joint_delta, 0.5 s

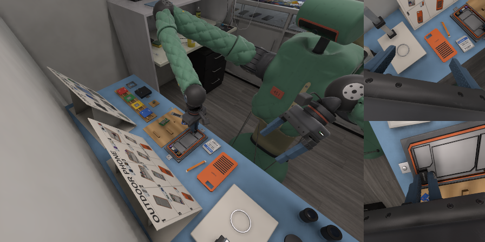R joints -51 130 52 132 105 -70 -22, 566 -204 855, 0 0 -100, 100 5 0, 14. L joints 103 53 -69 142 -100 85 -139, 552 114 1067, 62 -27 -73, -65 -70 -30, 110. Torso joints 459. Base. Camera 914 156 1483, -40 -52 -75, -77 64 -4

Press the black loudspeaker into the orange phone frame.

R501499499502495502503515 B500500500
